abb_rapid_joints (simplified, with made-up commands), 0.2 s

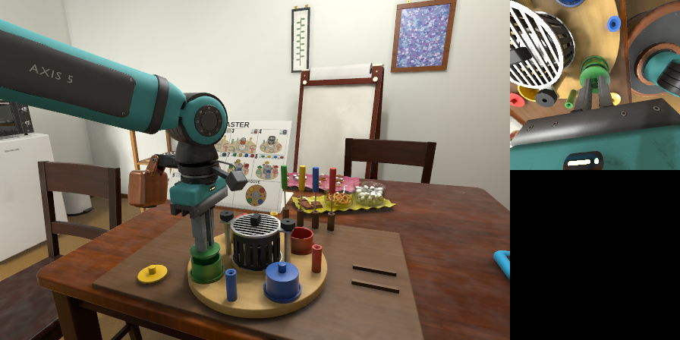R joints 26 -18 127 0 71 -118, 417 -171 96, 0 1 -100, -100 -3 0, 13. Camera 36 -459 359, 87 41 -27, 42 -91 -3
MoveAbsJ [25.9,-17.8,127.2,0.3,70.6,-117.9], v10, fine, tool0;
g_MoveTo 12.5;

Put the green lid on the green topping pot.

MoveAbsJ [26.0,-17.3,128.5,0.2,68.7,-118.0], v80, fine, tool0;
g_MoveTo 8.0;
